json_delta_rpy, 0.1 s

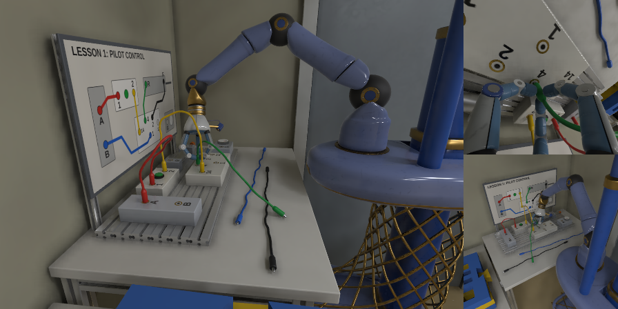R 591 50 82, -6 34 -94, -16 92 35, 12, tips 0 -16 132, 11 6 132, -12 7 132. Base. Camera 375 848 378, 12 -94 -32, -99 -12 -1

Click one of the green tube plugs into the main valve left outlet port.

{"arm": {"position": {"x": 0.0, "y": -0.3, "z": -0.5}, "rotation": {"roll": -0.6, "pitch": -0.2, "yaw": 0.0}, "grip": 0.00, "index": {"index_x": -1.4, "index_y": -0.1, "index_z": -0.9}}}
